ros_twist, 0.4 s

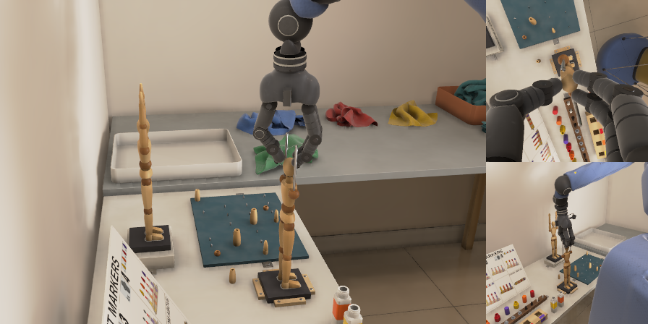R 638 42 310, -1 -11 -99, -99 -10 2, 13, tips 0 -18 177, 15 17 178, -15 18 178. Camera 471 1027 709, 23 -89 -39, -97 -26 2

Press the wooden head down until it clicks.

twist: {linear: {x: 0.002, y: 0.000, z: 0.017}, angular: {x: 0.20, y: -0.03, z: 0.00}}
gripper: {position: 0.000}
thumb: {thumb_x: 0.000, thumb_y: 0.017, thumb_z: -0.008}
index: {index_x: 0.000, index_y: -0.014, index_z: -0.005}
middle: {middle_x: 0.000, middle_y: -0.014, middle_z: -0.006}
